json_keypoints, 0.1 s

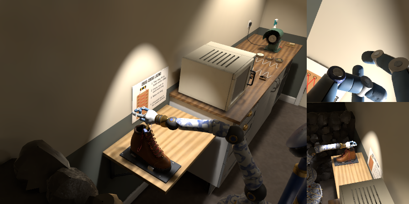R 810 -1 1103, 99 -5 -14, 14 0 99, 23, tips 0 28 102, 13 8 147, -13 8 147. Base. Camera 128 1117 2038, 38 -75 -54, -88 -48 5
{"arm": {"points": [691.7, 4.7, 1120.2, 807.3, -0.7, 1081.9, 813.4, -0.8, 1124.9], "thumb": [0.0, 28.4, 101.7], "index": [13.3, 7.6, 146.6], "middle": [-13.2, 7.9, 146.8]}, "base": [0.0, 0.0, 0.000]}

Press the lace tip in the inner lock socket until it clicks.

{"arm": {"points": [691.8, 4.7, 1118.0, 807.4, -0.7, 1079.9, 813.5, -0.7, 1122.4], "thumb": [0.0, 27.7, 102.3], "index": [13.2, 7.4, 146.5], "middle": [-13.1, 7.9, 146.9]}, "base": [0.1, 0.0, 0.001]}
